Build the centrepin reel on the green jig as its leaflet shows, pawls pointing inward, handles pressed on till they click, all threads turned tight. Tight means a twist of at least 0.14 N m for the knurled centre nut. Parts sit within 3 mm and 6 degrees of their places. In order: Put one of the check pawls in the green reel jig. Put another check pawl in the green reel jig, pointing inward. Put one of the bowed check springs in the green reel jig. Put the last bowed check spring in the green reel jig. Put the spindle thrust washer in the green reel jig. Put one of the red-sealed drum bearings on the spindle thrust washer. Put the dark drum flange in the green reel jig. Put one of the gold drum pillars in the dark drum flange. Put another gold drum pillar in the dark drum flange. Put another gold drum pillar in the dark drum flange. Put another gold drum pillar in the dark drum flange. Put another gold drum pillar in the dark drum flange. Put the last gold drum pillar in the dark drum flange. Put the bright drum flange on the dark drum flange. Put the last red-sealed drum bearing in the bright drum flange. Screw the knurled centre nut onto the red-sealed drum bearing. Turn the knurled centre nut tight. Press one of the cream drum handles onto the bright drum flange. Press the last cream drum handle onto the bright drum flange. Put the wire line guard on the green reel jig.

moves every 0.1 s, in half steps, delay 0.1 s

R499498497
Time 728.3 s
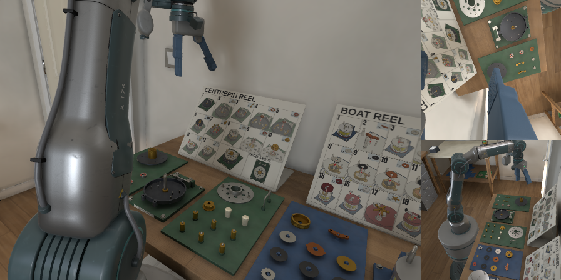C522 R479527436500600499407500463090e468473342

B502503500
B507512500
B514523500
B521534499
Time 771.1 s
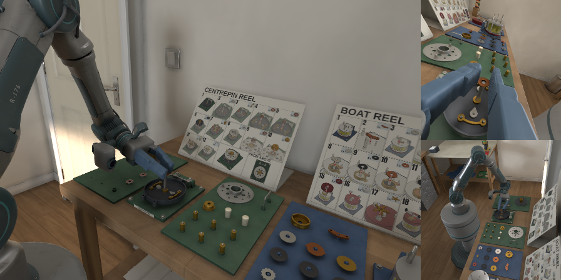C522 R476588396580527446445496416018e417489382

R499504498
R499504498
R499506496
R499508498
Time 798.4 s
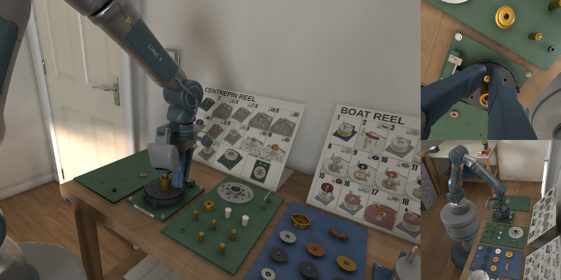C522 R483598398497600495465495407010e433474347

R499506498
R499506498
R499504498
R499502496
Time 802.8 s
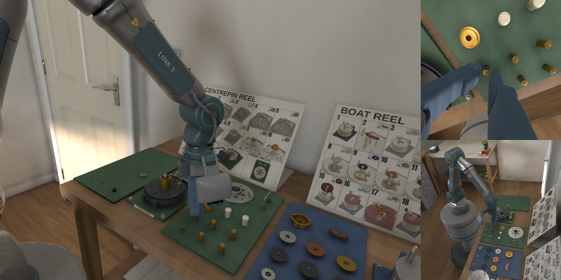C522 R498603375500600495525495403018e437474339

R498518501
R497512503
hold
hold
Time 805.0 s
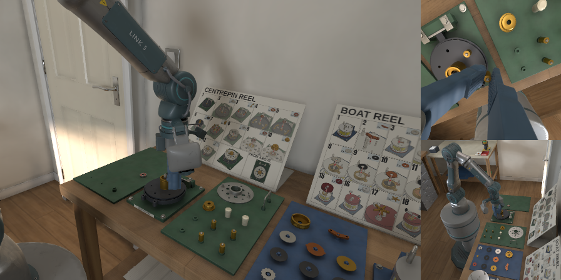C522 R480591388501600495525495403010e424470337

R434510547
R450530534501502502500
R470540519
R486536507
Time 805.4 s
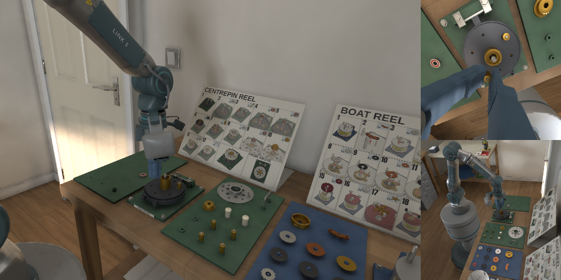C522 R466593398501600495525495403010e421470339

R494522500
hold
hold
hold
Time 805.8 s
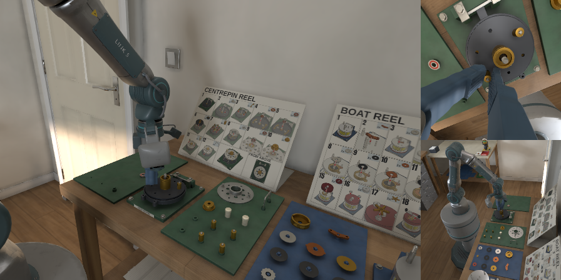C522 R464598399500600495525495403010e423471342

R500500498
R500504498
R499506498
R499506498
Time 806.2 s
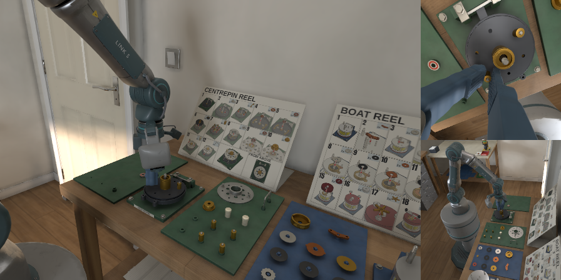C522 R464599399500600495525496403010e423471343

R499504498
R499504498
hold
hold
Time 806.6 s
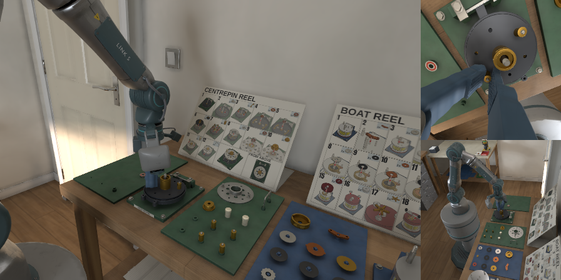C522 R464600399500600495525495403010e424472344

hold
R500498498500500500508
hold
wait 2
R499496496
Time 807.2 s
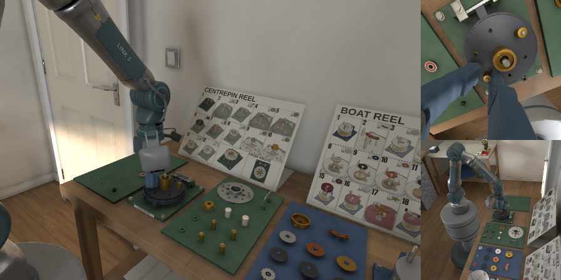C522 R464600399500600495525495403018e424472344

R500496492
R500498492
hold
hold
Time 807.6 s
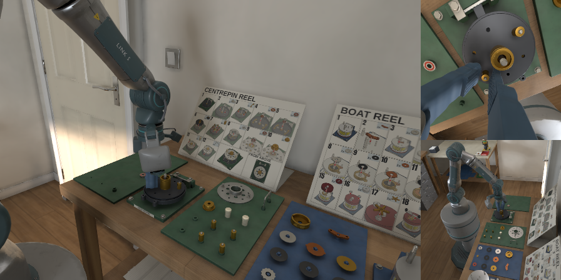C522 R465600398500600495525495403018e424472343

hold
R499484498
R499470496
R499464496
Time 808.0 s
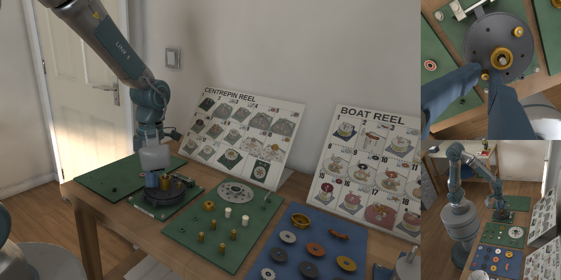C522 R465598398500600495525495403018e424472343

R501464496500502500500
R507464487500512500500
R518464478500524500500
R531472462500542500500
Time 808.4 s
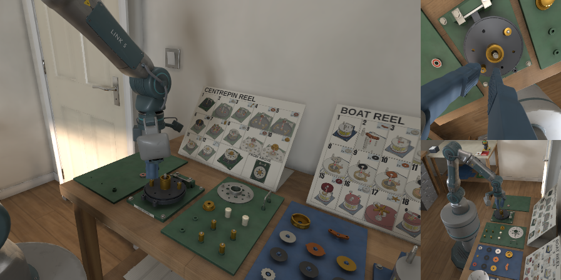C522 R465592397500600495521495402018e421470338

R540484450500556500500
R546496445500562500500
R545502444498564500500
R547506441498566498500
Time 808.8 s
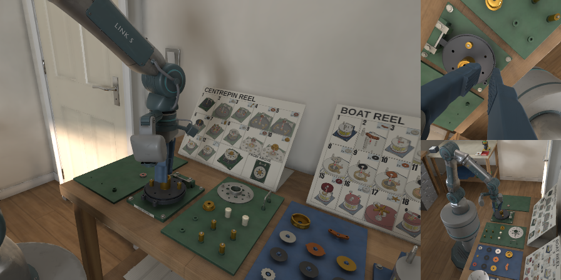C522 R474588388498600496483496402018e421470334

R547508442499566498500
R546512442499564498500
R546514441499564498500
R548516442499566498500
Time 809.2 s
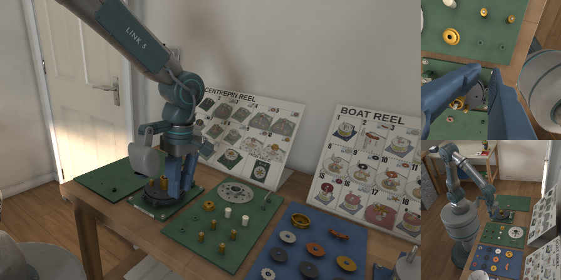C522 R484591376496600497438495422018e424470333

R546518442499566499500
R545520444500562500500
R542522448500558500500
R533522460498544499500
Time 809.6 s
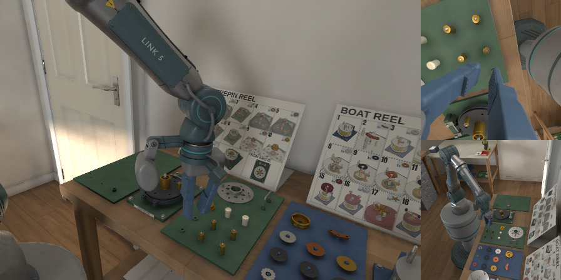C522 R496596362495600499406495466018e431471332

R521518473498530499500
R509510488498514498500
R501502496498504498500
hold
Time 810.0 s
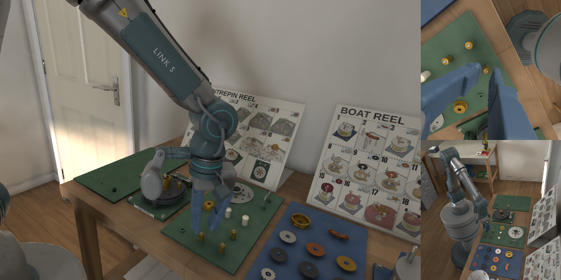C522 R500599358495600499401495485018e436472332

hold
R498510498
R498522498
R498528498
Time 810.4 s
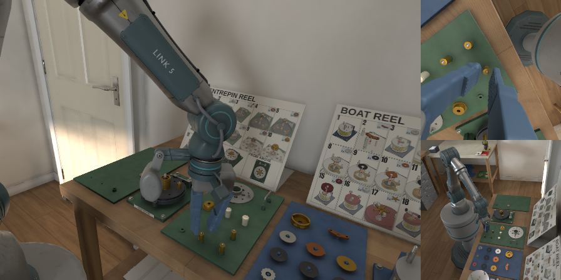C522 R500601358495600499401495485018e436473332

R500524500
R500518500
R502512500
hold
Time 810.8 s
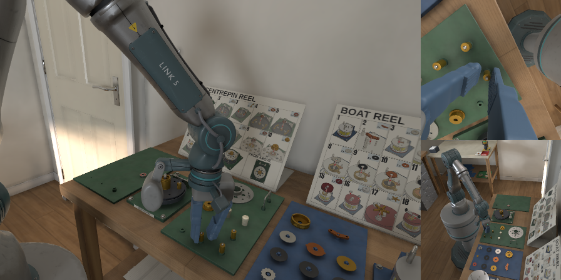C522 R500606358495600499401495485018e440474333

R500500498
R498498498500500500491
hold
hold
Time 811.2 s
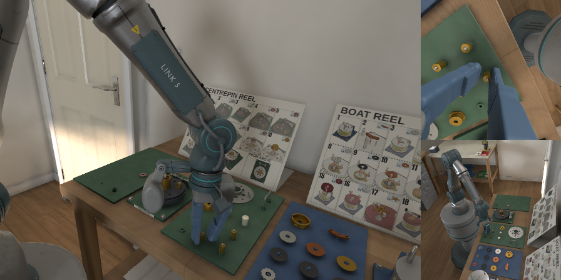C522 R500607358495600499401495484018e441474334

hold
R498498498502500500497
hold
R500498498500500500500
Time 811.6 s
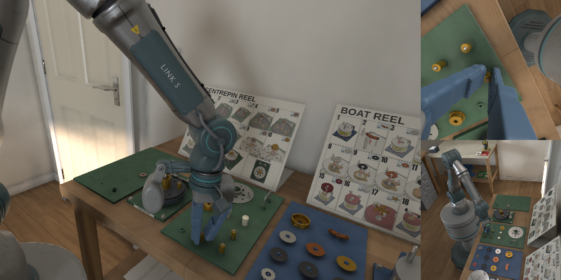C522 R500607358495600499401495484010e441474334

hold
hold
R498492500
R498484502
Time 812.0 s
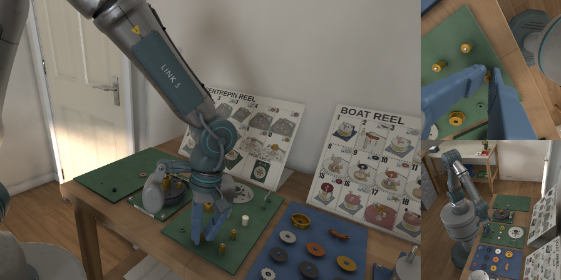C522 R500607358495600499401495484010e441474334

R488474512
R477470529
R462468551
R451472569
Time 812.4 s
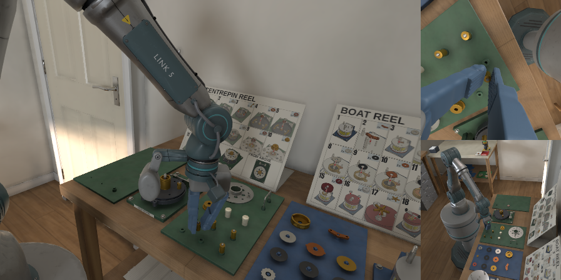C522 R497602362495600499401495485010e437473333

R441476580
R438482583
R441488580502502500500
R446492572
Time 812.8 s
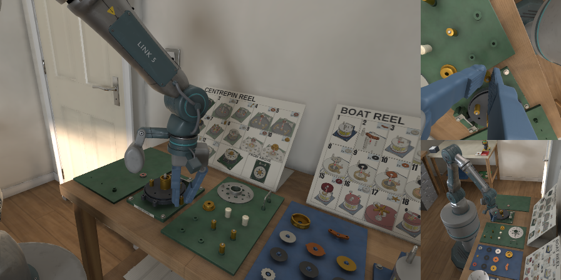C522 R486597377496600498401496485010e430471336

R457500556
R472506536
R487506516
R495500503
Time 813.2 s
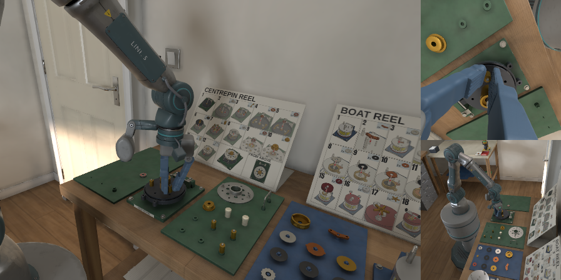C522 R477598390496600498401496485010e428472340

hold
hold
hold
R498502500
R498506498
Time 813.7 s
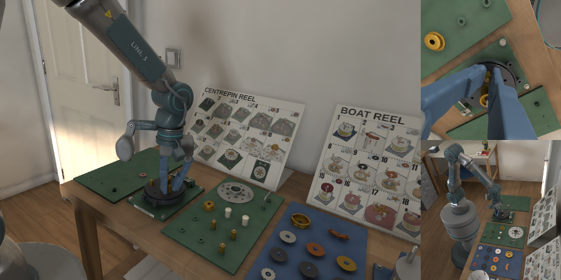C522 R477598391495600499401495485010e428472340

R500508498
R500506498
R498504498
hold
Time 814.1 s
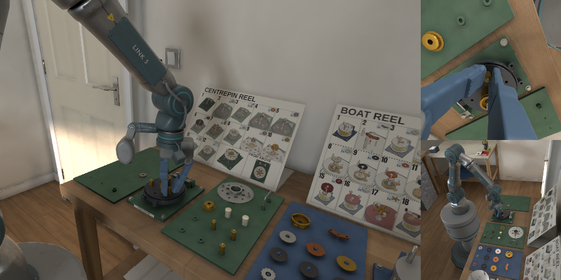C522 R477600391495600499401495485010e429472341

R498500498
hold
hold
hold
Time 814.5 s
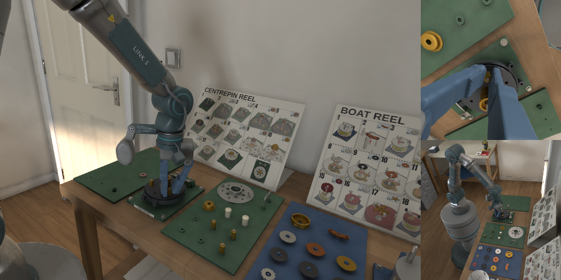C522 R477600391495600499401495485010e429472341

R498498498500502500508
hold
R500498498500500500500
hold
hold
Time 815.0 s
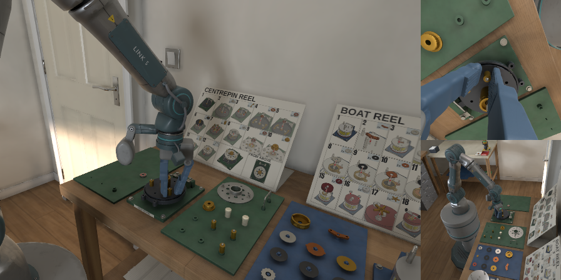C522 R477601391495600499401495486018e429472342

hold
R496496497
R492496497
R492498497
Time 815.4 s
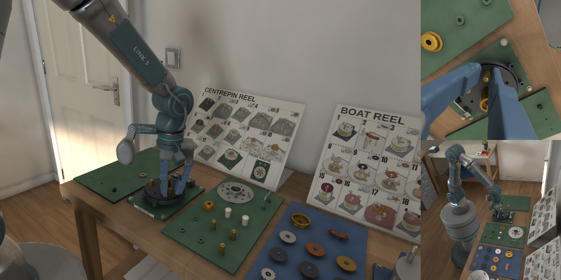C522 R477600391495600499401495486018e429472342

hold
hold
hold
R499484496
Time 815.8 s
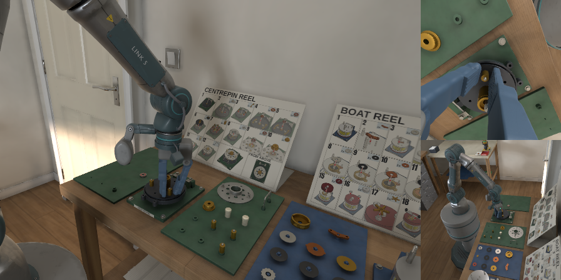C522 R476600391495600499401495486018e429472341

R499470496
R498462498
R502466498500498500500
R514472490500492500500
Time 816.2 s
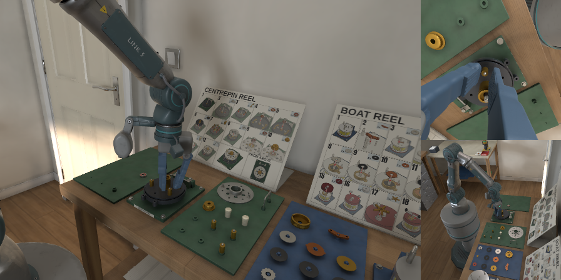C522 R476595391495600499401495486018e426471339

R528478476500484500500
R547490459500472500500
R566500446500460500500
R579510441500454500500
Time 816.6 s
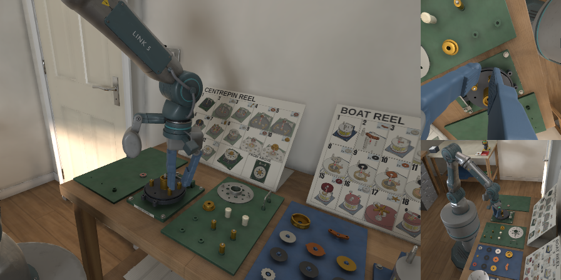C522 R484592385495600499405495470018e427471337

R580516438500452500500
R577520439498454499500
R570522444499458497500
R552522458500468497500
